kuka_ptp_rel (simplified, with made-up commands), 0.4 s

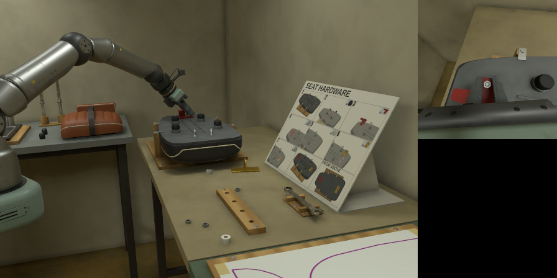R joints -19 60 -13 54 -20 33 47, 853 123 121, 63 -19 -75, -29 -96 1, 18. Torso joints 507. Base. Camera -273 -1050 418, 70 67 -25, 68 -73 -4

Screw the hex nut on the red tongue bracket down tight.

PTP_REL {A1 15.48, A2 -3.16, A3 22.64, A4 6.17, A5 0.23, A6 -9.08, A7 -32.83}
GRIP(18.8)
